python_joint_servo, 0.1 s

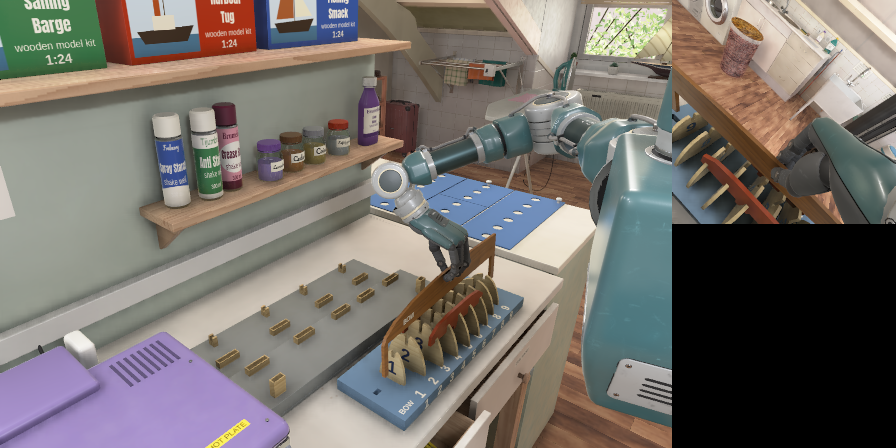R joints 86 71 -107 100 104 -110 -150, 334 -375 178, -12 -5 -99, -99 -3 13, 0, tips 17 38 125, 20 55 127, 4 52 124, -12 48 122, -29 59 109. Torso joints 866. Base. Camera 146 503 686, 41 -81 -42, -89 -45 0
arm.servo_j([1.500, 1.231, -1.863, 1.749, 1.810, -1.922, -2.618])
arm.gripper.move(0.000)
arm.move_thumb(0.017, 0.038, 0.125)
arm.move_index(0.020, 0.055, 0.127)
arm.move_middle(0.004, 0.052, 0.124)
arm.move_ring(-0.012, 0.048, 0.122)
arm.move_little(-0.029, 0.059, 0.109)
torso.move(0.866)
base.move(0.000, 0.000, 0.000)

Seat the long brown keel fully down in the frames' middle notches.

arm.servo_j([1.496, 1.230, -1.864, 1.745, 1.808, -1.916, -2.617])
arm.move_thumb(0.017, 0.063, 0.114)
arm.move_index(0.020, 0.044, 0.123)
arm.move_middle(0.004, 0.049, 0.122)
arm.move_ring(-0.012, 0.044, 0.120)
